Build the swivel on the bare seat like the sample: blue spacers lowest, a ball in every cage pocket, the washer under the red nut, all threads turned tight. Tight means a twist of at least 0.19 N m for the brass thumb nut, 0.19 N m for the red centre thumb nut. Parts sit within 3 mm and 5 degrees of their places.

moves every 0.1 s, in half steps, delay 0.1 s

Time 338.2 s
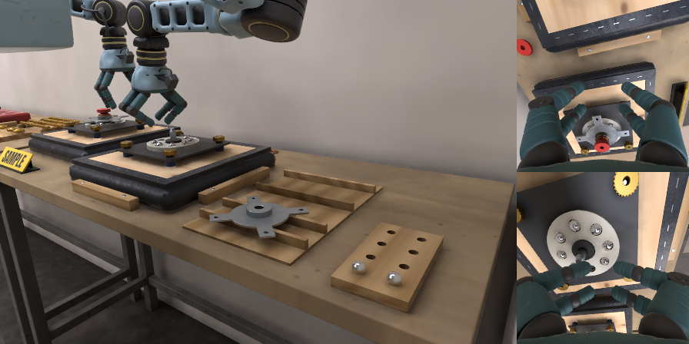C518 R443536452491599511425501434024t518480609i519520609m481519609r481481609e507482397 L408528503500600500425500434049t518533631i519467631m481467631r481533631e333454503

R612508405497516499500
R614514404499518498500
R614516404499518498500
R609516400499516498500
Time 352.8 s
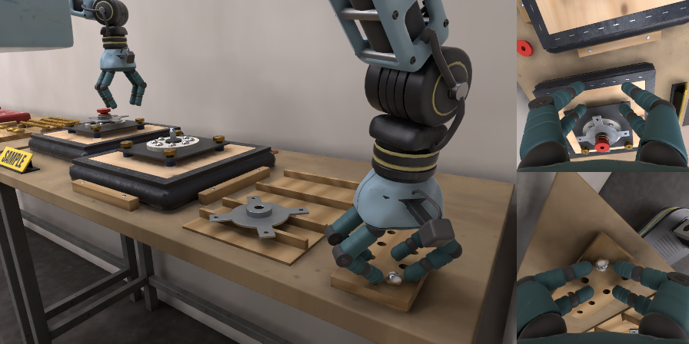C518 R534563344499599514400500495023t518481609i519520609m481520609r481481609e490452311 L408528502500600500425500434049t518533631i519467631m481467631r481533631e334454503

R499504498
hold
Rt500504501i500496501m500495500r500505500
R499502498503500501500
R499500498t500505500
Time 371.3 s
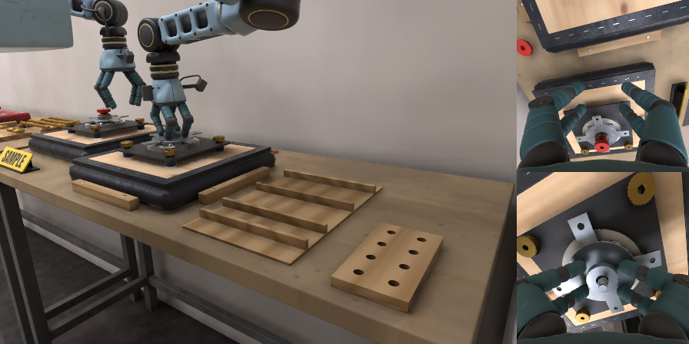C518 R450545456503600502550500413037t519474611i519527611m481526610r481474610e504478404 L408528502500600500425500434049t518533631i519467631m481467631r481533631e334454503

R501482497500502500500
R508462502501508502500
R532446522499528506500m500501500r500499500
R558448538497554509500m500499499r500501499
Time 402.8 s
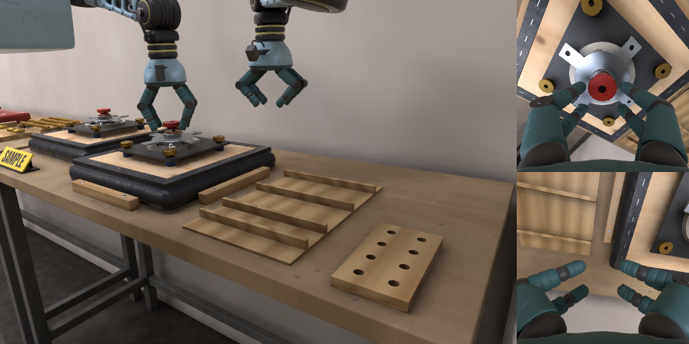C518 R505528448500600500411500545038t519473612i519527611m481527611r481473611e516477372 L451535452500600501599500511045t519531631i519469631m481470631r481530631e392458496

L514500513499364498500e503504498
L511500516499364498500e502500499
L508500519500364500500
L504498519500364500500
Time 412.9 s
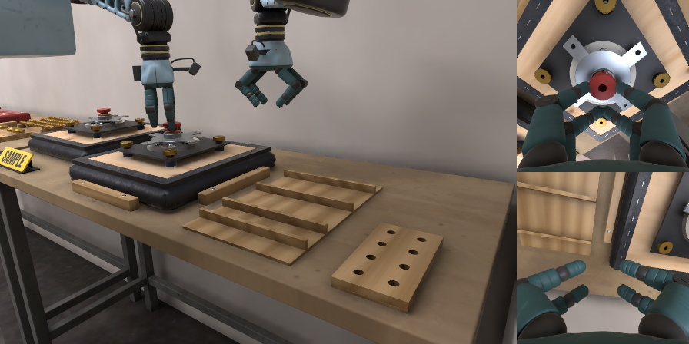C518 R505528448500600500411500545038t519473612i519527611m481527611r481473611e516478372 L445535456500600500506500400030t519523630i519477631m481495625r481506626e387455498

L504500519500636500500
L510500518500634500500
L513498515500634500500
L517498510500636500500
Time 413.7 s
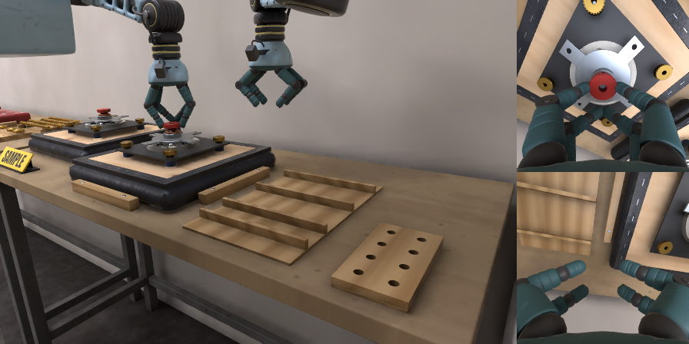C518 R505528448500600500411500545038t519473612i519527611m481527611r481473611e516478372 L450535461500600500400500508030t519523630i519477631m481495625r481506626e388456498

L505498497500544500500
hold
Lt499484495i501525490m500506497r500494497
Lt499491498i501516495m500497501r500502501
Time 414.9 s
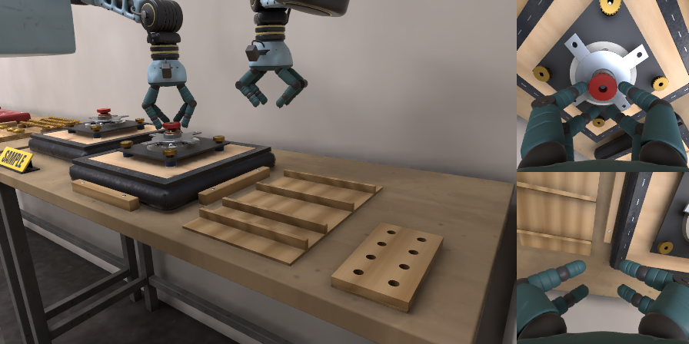C518 R505528448500600500411500545038t519473612i519527611m481527611r481473611e516478372 L449535460500600500405500468044t519530631i519470631m481485628r481515628e387455498

L481498486500372500500m500489502r500511502e498496501
L484500484500370500500m500494501e500494500
L487500482500370500500e503494498
L492500478500370500500
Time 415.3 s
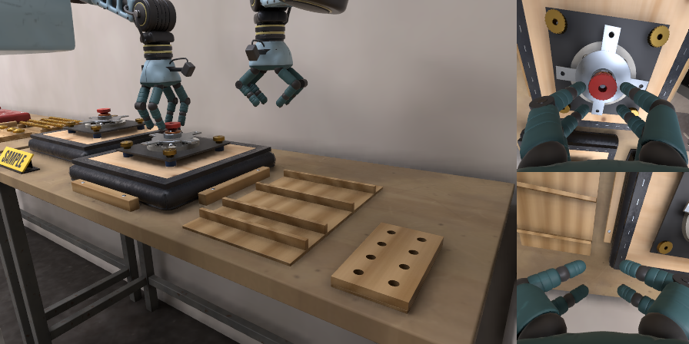C518 R505528448500600500411500545038t519473612i519527611m481527611r481473611e516477372 L446535458500600500459500409045t518531631i519469631m481471631r481529630e387454499

L497498478500372500500m500498500
L502498479500372500500r500501500
L505500479500370500500
L509500482500370500500
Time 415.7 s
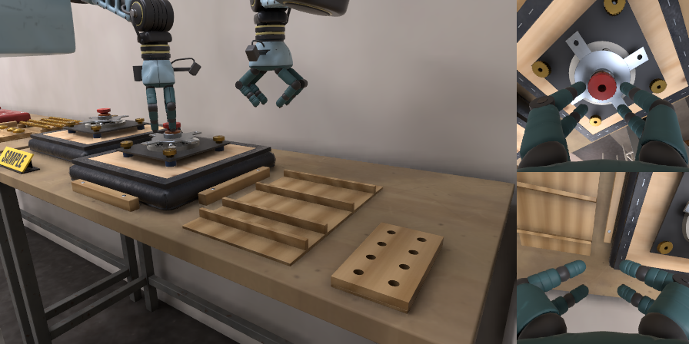C518 R505528448500600500411500545038t519473612i519527611m481527611r481473611e516478372 L446535454500600500547500412045t518530631i519469631m481470631r481530630e389455498

L511500485502370499500
L514498488502372499500
L515498490500378500500
L509498496500416500500e512496492
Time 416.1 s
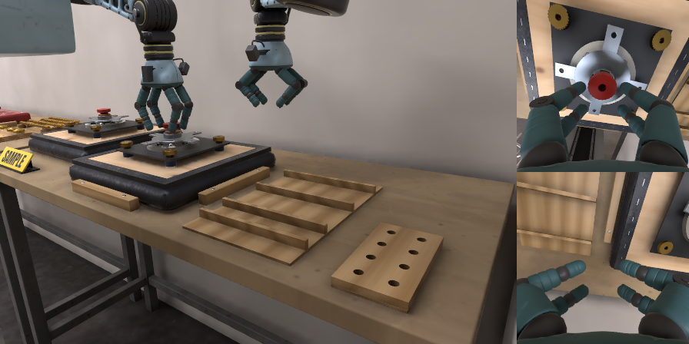C518 R505528448500600500411500545038t519473612i519527611m481527611r481473611e516478372 L448535452500600500593500464045t518530631i519469631m481469631r481530630e391456496

L503500498e507494495
Le503496498
L497498499499498498500
hold
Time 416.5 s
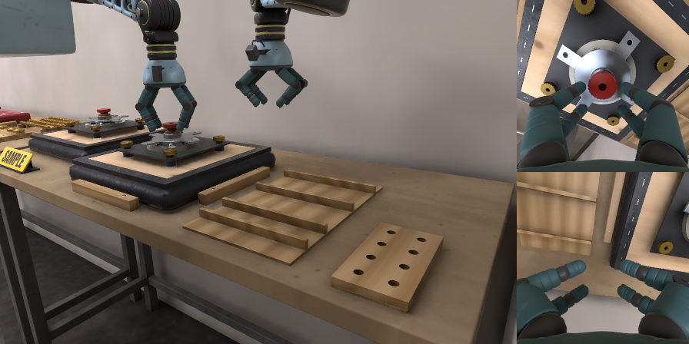C518 R505528448500600500411500545038t519473612i519527611m481527611r481473611e516478372 L450535451500600500600500491045t518530631i519469631m481469631r481530630e393455495

hold
L496500501500516500500t500495500i500506500m500505500r500495500
L491500501500536500500t500489500i500512500m500511500r500489500
L485500503502572499500t500489500i500512500m500511500
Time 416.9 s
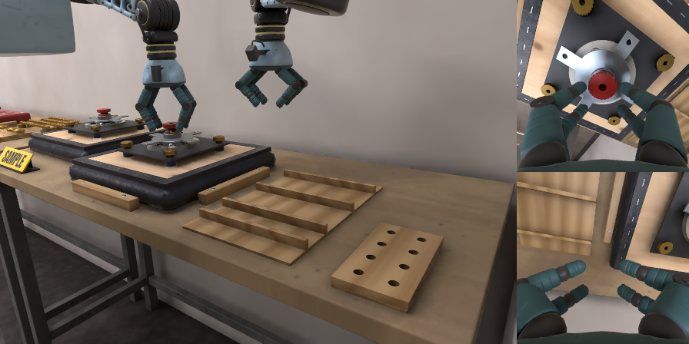C518 R505528448500600500411500545038t519473612i519527611m481527611r481473611e516478372 L449535451500600500599500486041t518528631i519471631m481471631r481528630e392455496

L482500505502602499500t500496500i500504500m500505500r500496500
L481500511500622500500t500494498i500512496m500509497r500491497
L483500514500626500500t500486494i500524490m500519492r500481492
L485500517500628500500t500480492i500532485m500526488r500474488
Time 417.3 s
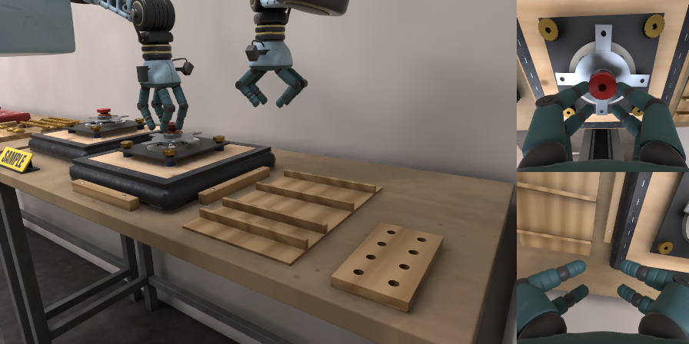C518 R505528448500600500411500545038t519473612i519527611m481527611r481473611e516478372 L447535453500600500571500430031t518523631i519476631m481481630r481518629e390455497

L491500518500628500500m500520490
L495498521500630500500t500478492i500534485m500514494r500486494
L499498520500630500500e491492504
L504498519500630500500
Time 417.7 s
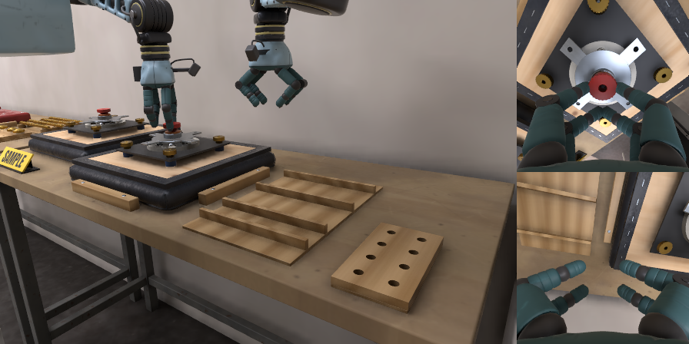C518 R505528448500600500411500545038t519473612i519527611m481527611r481473611e516478372 L445535456500600500498500400029t518522630i519477631m481494625r481505625e387455499

L507498517502628499500
L510498515500628500500
L514498513500630500500
L516498509500630500500
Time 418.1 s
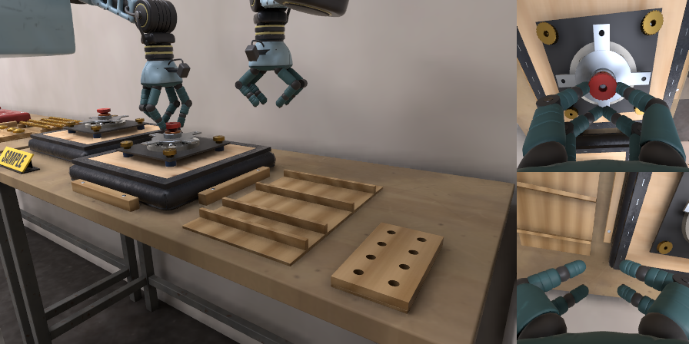C518 R505528448500600500411500545038t519473612i519527611m481527611r481473611e516478372 L447535460500600500426500433029t518522630i519477631m481494626r481505626e386455499

L518498505500630500500
L520498501500628500500e513498494
L518498497500622500500
L512498496502584499500
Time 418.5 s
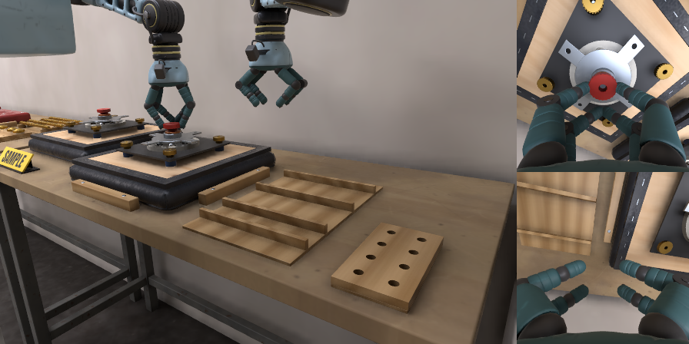C518 R505528448500600500411500545038t519473612i519527611m481527611r481473611e516478372 L450535461500600500400500508029t518522630i519477631m481494626r481505626e388455498

hold
L501498497500512500500
hold
hold
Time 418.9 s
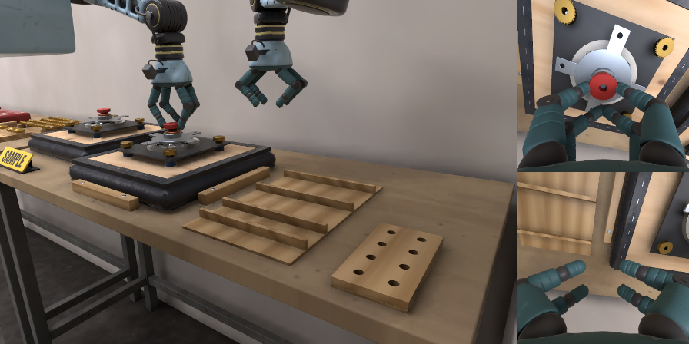C518 R505528448500600500411500545038t519473612i519527611m481527611r481473611e516478372 L452535461500600500406500535029t518523630i519477631m481494626r481505626e389455497

hold
L496498498500484500500t500483495i500526490m500510495r500490495
L492498498500462500500t500494498i500509497m500503498r500497498
L484498499500424500500t500501500i500499500m500499500r500501500
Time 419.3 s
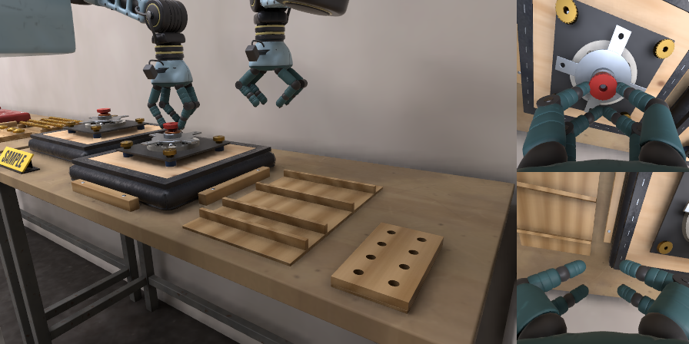C518 R505528448500600500411500545038t519473612i519527611m481527611r481473611e516478372 L452535461500600500405500530029t518523631i519478631m481494626r481505626e389455497

L479498498500390500500t500503500i500497500m500497500r500503500
L477498494500368500500t500504500i500495500m500495500r500505500
L477500492500362500500t500509500i500491500m500483503r500517503
L479500488500360500500t500509500i500491499m500481504r500519504e491492504
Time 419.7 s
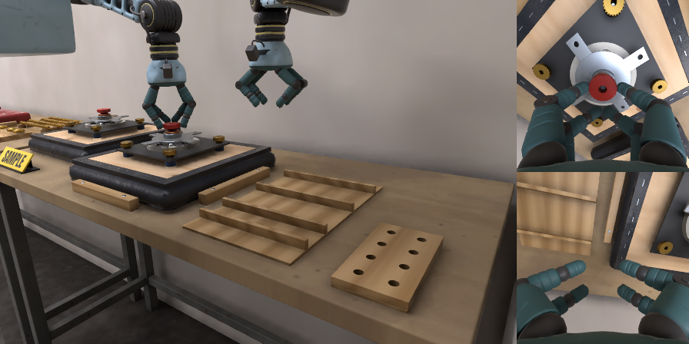C518 R505528448500600500411500545038t519473612i519527611m481527611r481473611e516478372 L448535460500600500411500454040t518528631i519472631m481488627r481511627e387455499

L481500486500360500500t500503500i500495500m500483504r500517504
L486498483500360500500i500500499r500511503
L490498478500360500500t500497500i500502500m500494501
L496498476499360498500r500504501
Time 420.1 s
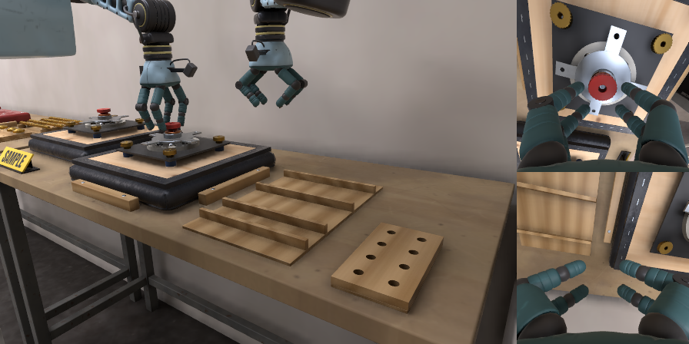C518 R505528448500600500411500545038t519473612i519527611m481527611r481473611e517478372 L446535457500600500469500405048t518532631i519468631m481472630r481527631e387454499

L498500477499360498500
L504500478500360500500
L508500480500360500500
L513500484500360500500
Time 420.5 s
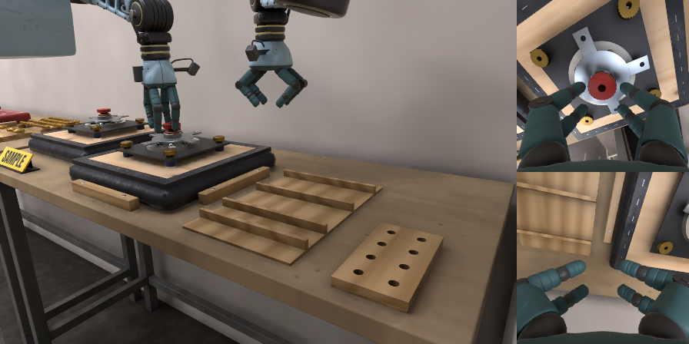C518 R505528448500600500411500545038t519473612i519527611m481527611r481473611e517478372 L446535453500600500554500416045t518531631i519469631m481470631r481530631e388455498

L515498487500360500500
L519498492500360500500e518500490
L519498496500360500500e516502491
L518500502500360500500e513500491
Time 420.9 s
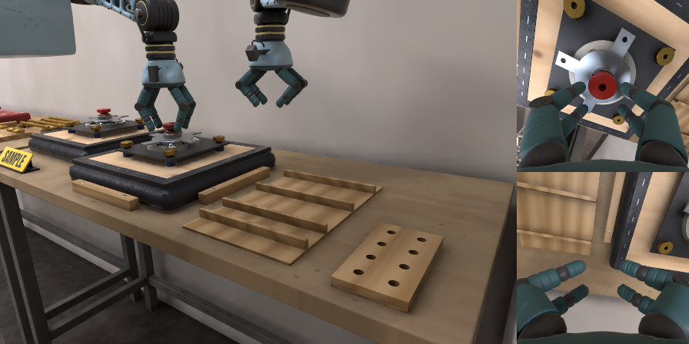C518 R505528448500600500411500545038t519473612i519527611m481527611r481473611e516478372 L450535451500600500599500489045t518531631i519469631m481470631r481530631e392456496

L518500505500360500500
L517500510500360500500
L515496514502368499500
L507498510502410499500
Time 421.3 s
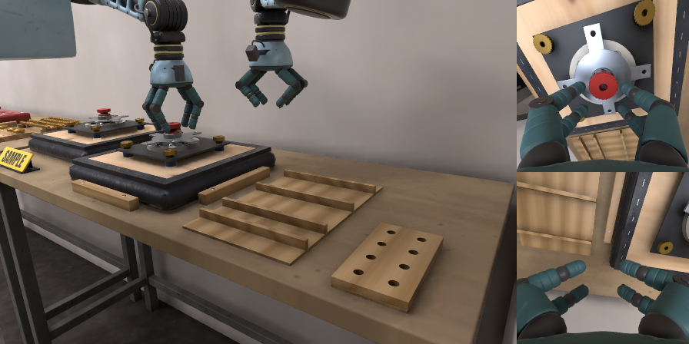C518 R505528448500600500411500545038t519473612i519527611m481527611r481473611e517479373 L453535453500600500571500570045t518531631i519469631m481470631r481530631e394456494

L501500504500456500500
L498500501
hold
hold
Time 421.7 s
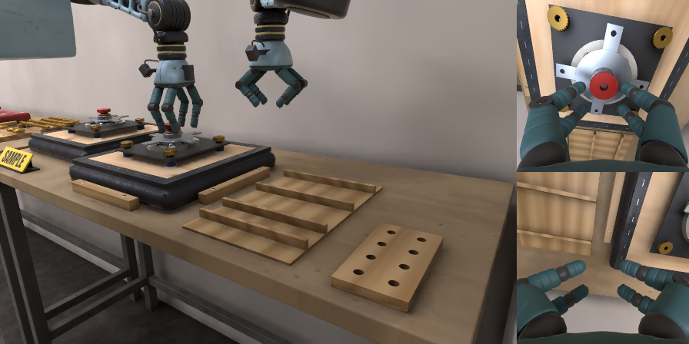C518 R505528448500600500411500545038t519473612i519527611m481527611r481473611e517478373 L454535454500600500548500588045t518531631i519469631m481470631r481530631e394456494

Lt500495500i500506500m500505500r500494500
Lt500489500i500512500m500511500r500488500
Lt500489500m500511500r500488500
Lt500499500i500502500m500501500r500498499
Lt500494497i500510496m500508497r500491496
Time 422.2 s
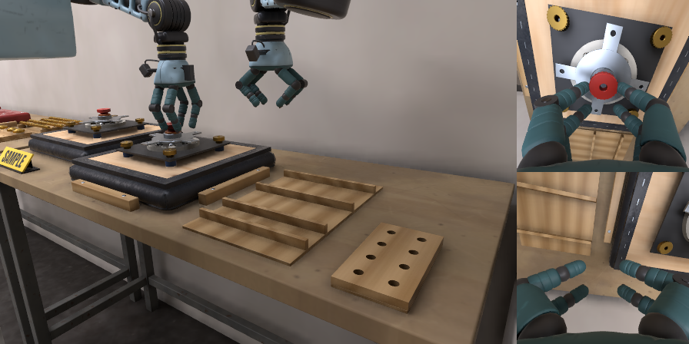C518 R505528448500600500411500545038t519473612i519527611m481527611r481473611e517478373 L454535454500600500548500588033t518525631i519475631m481478631r481522631e394456494

Lt500487495i500522492m500517493r500482492
L496500498502502499500t500481493i500529488m500525489r500475488
L494498499502516499500r500481491
L492498496502534499500t501481493i500528487m500511494
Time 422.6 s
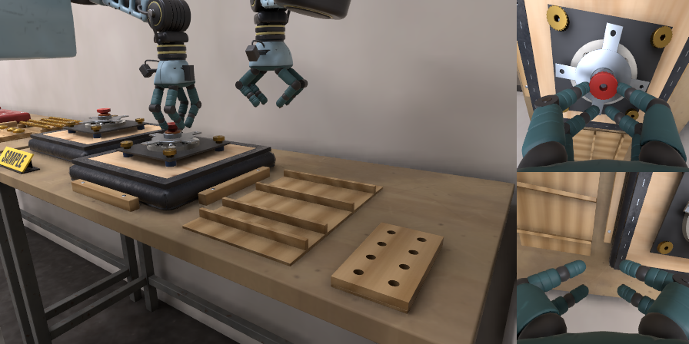C518 R505528448500600500411500545038t519473612i519527611m481527611r481473611e517478372 L454535454500600500548500588031t518524630i519477630m481492626r481507625e394456494

L488498494502570499500r500491496
L483498490500602500500t500484494i500525489m500506497r500494497
L479498490500622500500t500482494i500528488m500509496r500491496
L478498493500628500500
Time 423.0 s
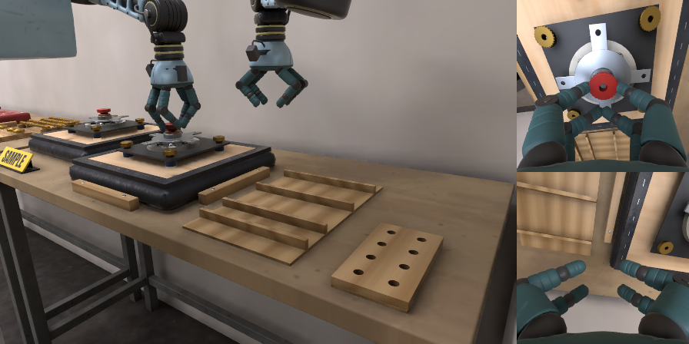C518 R505528448500600500411500545038t519473612i519527611m481527611r481473611e517478373 L453535452500600500578500563030t519524630i519477630m481494625r481505625e394456495

L476498497502628499500
L477498502502628499500
L477498506502630499500
L480498509503626501500e487490506
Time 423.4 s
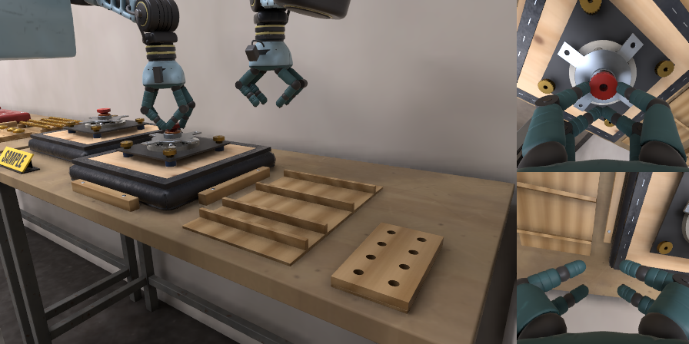C518 R505528448500600500411500545038t519473612i519527611m481527611r481473611e517478373 L449536451501600500599499488030t519524630i519477630m481493625r481505625e392456496

L482498510503610501500
L487498509500588500500
L491498508500574500500
L492498510500570500500t500484495i501524490m500506497r500495497
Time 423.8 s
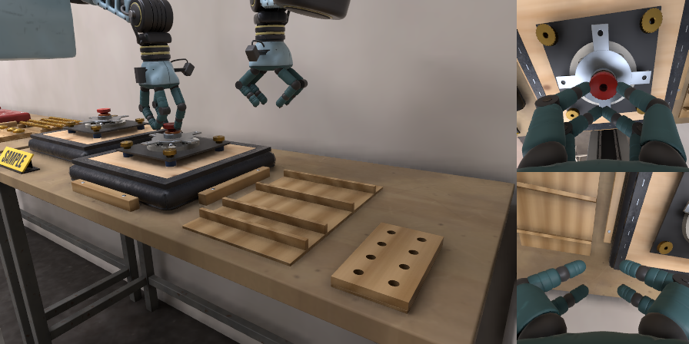C518 R505528448500600500411500545038t519473612i519527611m481527611r481473611e517479373 L446536453501600501568500426030t519523630i519477630m481493625r481505625e389455497

L494498509500568500500t500487496i501520492m500503499r500498499
L494498509500564500500t499485495i501523490m500505497r500495497
L496498505502544499500t499483494i501526488m500508495r500492495
L497498502502522499500t499482494i501528488m500510495r500491495
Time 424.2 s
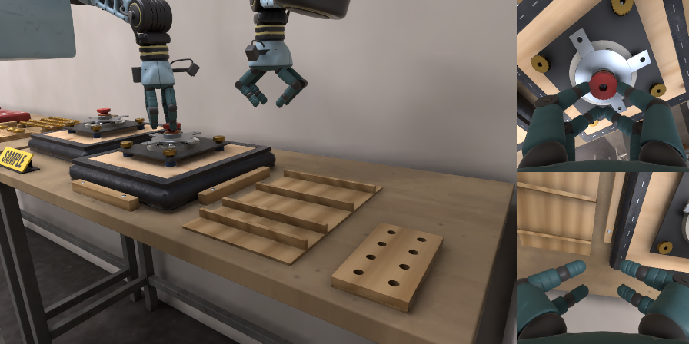C518 R505528448500600500411500545038t519473612i519527611m481527611r481473611e517479373 L445536455500600500531500405030t519523630i519477630m481493626r481506625e387455498

Lt499478492i501532486m500514493r500487493
Li501531486r500487494
hold
hold
Lt500479493i501532486
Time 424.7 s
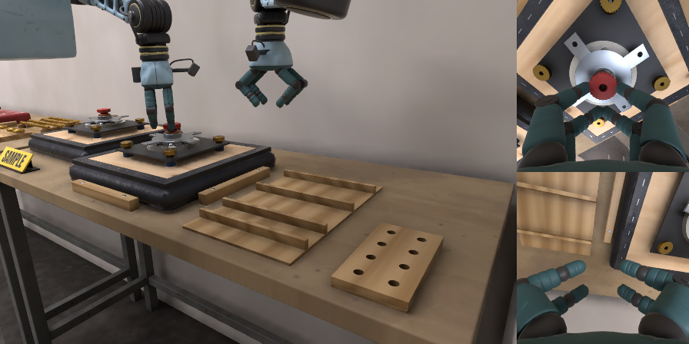C518 R505528448500600500411500545038t519473612i519527611m481527611r481473611e517479372 L445536455501600501522501403029t519522630i519477631m481494626r481505625e387455498

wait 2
Li501532486
Li501532485
Li501532485
Li502532485
Li502532485
L497498502500514500500t499476491i502536482m500517490r500484490
L497498507499534498500t499475490i502537481m500518489r500483489
L498498508497550499500i502537481
L500498510499558498500i502537481
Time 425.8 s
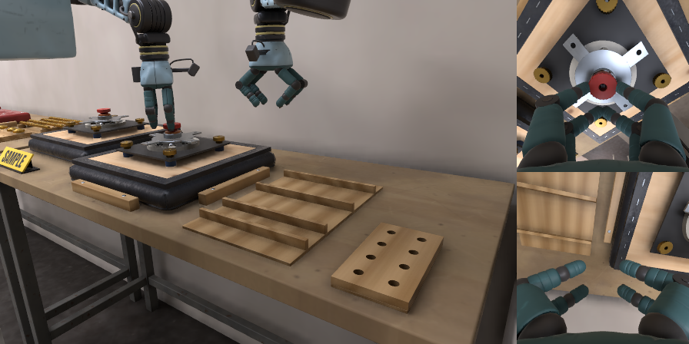C518 R505528448500600500411500545038t519473612i519527611m481527611r481473611e517479373 L445536456501600500514500401029t519522630i519477631m481494626r481505625e387455499

L498498508500550500500i502537481
L498498504500530500500i502537481r500483489
L497498502500514500500i502537481
L497498499i502537481
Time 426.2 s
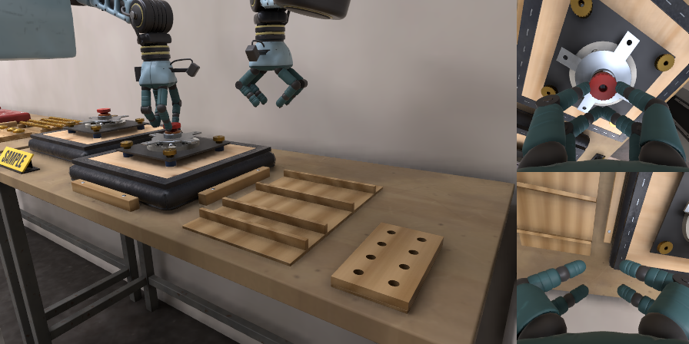C518 R505528448500600500411500545038t519473612i519527611m481527611r481473611e517479373 L445536457501600499486500401028t520522630i519478631m481494626r481504625e386456499

Li502537481
Li503537481
Lt499487496i502520493m500510495r500491495
Lt500501500i500501500m500501500r500500501
Lt500502500i500498500m500498500r500502500
L497498499t500504500i500496500m500496500r500504500
L497490499t500510500i500490500m500484502r500517502
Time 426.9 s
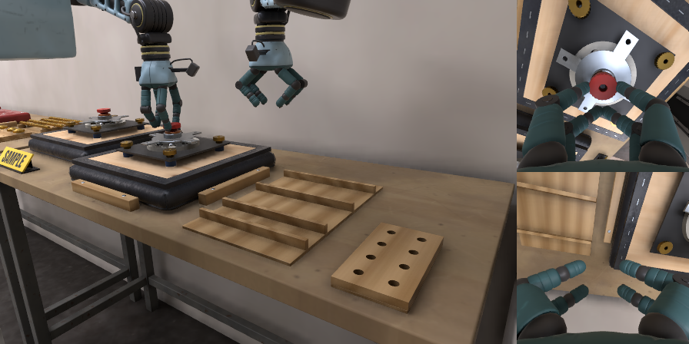C518 R505528448500600500411500545038t519473612i519527611m481527611r481473611e517479373 L445535457501600500484500401032t520524630i519476631m481493626r481506626e386456499

L497476499t499511500i500489500m500481504r500520504
L486458507t499505500i500494500m500481504r500520504
L467440523i500499500m500487503r500513503
L444434542i500501500r500508502e427460521
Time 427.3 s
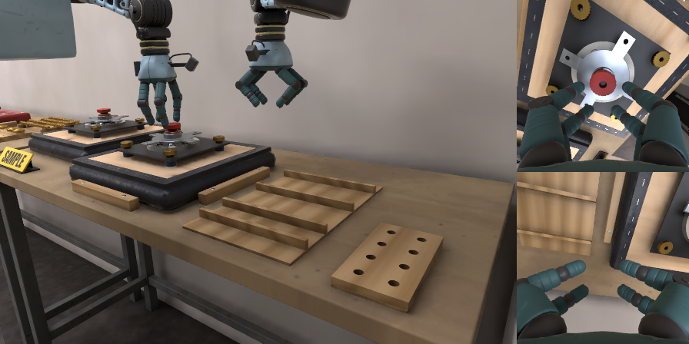C518 R505528448500600500411500545038t519473612i519527611m481527611r481473611e517479373 L445532457501600499483500401051t519534631i519467631m481476629r481523629e384454500

L422438556m500496501r500505501
L407446567m500497500
L404454572m500498500
L409462565
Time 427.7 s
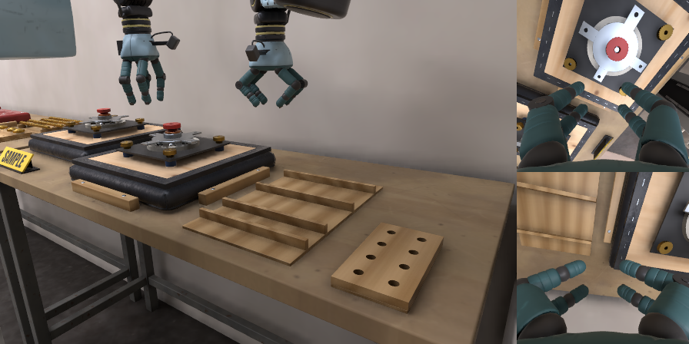C518 R505528448500600501411499545038t519473612i519527611m481527611r481473611e517478372 L433520467502600499483500401049t519533631i519467631m481469631r481531631e367447504

L422468556
L439476542
L457484530
L474490518
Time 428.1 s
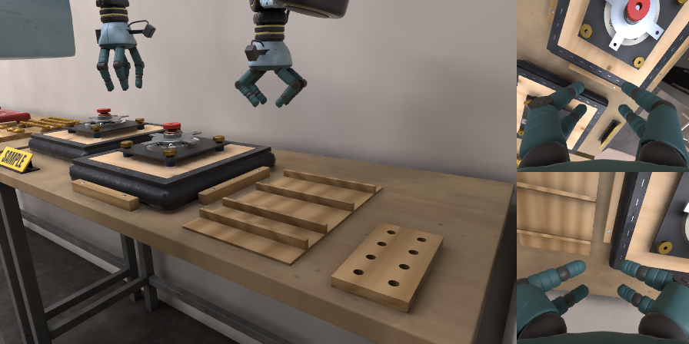C518 R505528448500600500411500545038t519473612i519527611m481527611r481473611e517478372 L419514477502600499483500401049t519533631i519467631m481468631r481532631e347447504

hold
hold
L499500498501500502500
hold
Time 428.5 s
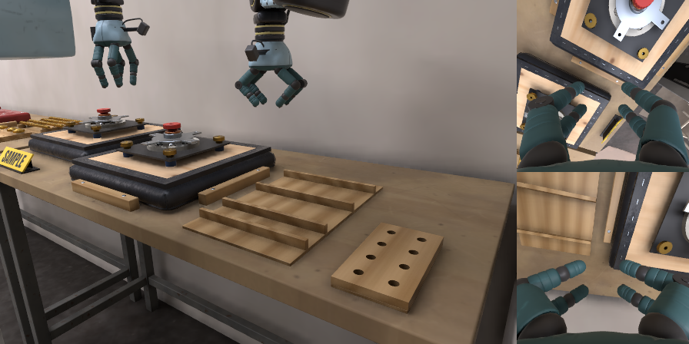C518 R505528448500600500411500545038t519473612i519527611m481527611r481473611e517478373 L415513480501600499483499401049t519533631i519467631m481468631r481532631e343448504

hold
L497498499
hold
hold
hold
